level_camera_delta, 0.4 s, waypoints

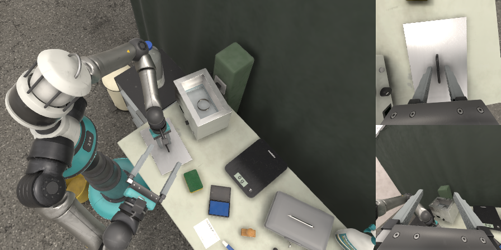R -75 738 233, 45 7 89, 80 40 -44, 80. L -119 1202 446, 9 99 -14, -88 1 -47, 32. Camera 1988, -1 91 41, 100 1 0

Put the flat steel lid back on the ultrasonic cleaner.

R500500500 L500499500500500500468
